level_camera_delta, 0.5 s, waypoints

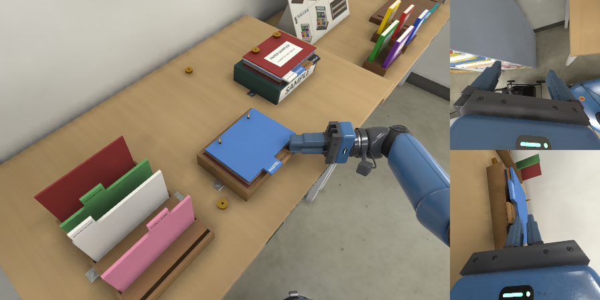R 173 530 410, -99 11 6, -11 -99 9, 14. L -178 370 -220, -64 76 10, 69 51 51, 94. Base. Camera 611, 1 81 59, 100 -2 0

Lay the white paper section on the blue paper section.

R496443507481500480510 L500501500500500499500 B500500500
